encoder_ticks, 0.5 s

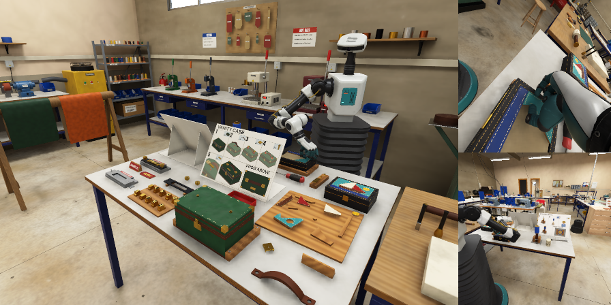R joints -4 47 127 68 -76 -30, 373 -266 876, 1 0 -100, 53 85 0, 11, tips 18 28 107, 18 64 108, 7 45 63, -10 43 56, -22 42 51. Torso joints 347. Base. Camera 1750 -568 1457, -92 -10 -37, -11 99 0
2003,2588,3490,2826,1184,1710,11,18,28,107,18,64,108,7,45,63,-10,43,56,-22,42,51,347,0,0,2048

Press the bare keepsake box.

2003,2585,3489,2824,1182,1708,17,17,25,107,18,69,108,7,45,63,-11,43,56,-21,42,51,347,0,0,2048
